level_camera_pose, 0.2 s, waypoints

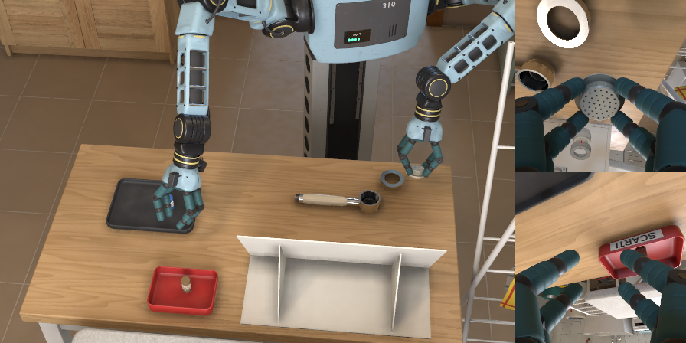R -238 1446 1204, -24 87 -44, 87 -1 -49, 36, tips 19 -26 131, 19 26 131, -19 26 131, -19 -26 131. L 344 1461 1358, -11 93 -35, 99 9 -8, 25, tips 19 20 131, 19 -21 131, -19 -19 131, -19 19 131. Base. Camera 1562, -2 73 68, 100 3 0
R440861551476587456587499451036t500500500i500500500m500500500r500500500 L586865589489593465599509492025t500500500i500500500m500500500r500500500 B500500500

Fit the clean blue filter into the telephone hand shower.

R438860569475589463582499443037t500499500i500501500 L586865589489593464599509492010t499491497i500515495m500513495r500487495
